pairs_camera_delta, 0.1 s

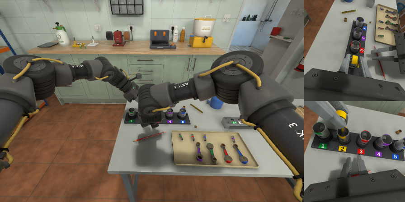R 3 105 664, 2 29 96, 93 -36 8, 18. L -43 10 703, 64 62 46, -2 61 -79, 26. Base. Camera 1369, 0 -79 -61

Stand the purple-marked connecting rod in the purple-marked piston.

R: position x=+27 y=-1 z=-24 rotation rx=-6.8 ry=-5.7 rz=-17.7 grip=+11 | L: position x=-7 y=-11 z=-8 rotation rx=+0.1 ry=+0.0 rz=+0.0 | base forward=+0 left=+0 turn_left=+0.0
